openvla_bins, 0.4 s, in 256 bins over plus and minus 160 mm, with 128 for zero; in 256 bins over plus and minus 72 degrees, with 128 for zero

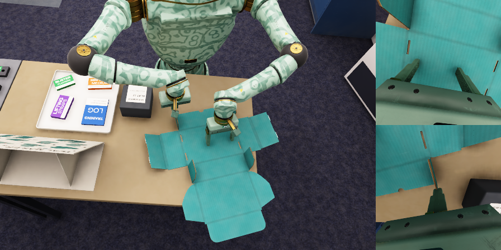R -56 -66 1075, -8 37 92, -97 19 -16, 0. L 129 61 1073, 0 68 73, -97 18 -17, 90. Base. Camera 1745, 6 -46 -88

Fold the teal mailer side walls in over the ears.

135 142 102 128 128 128 0 128 128 128 128 128 128 209 128 128 128
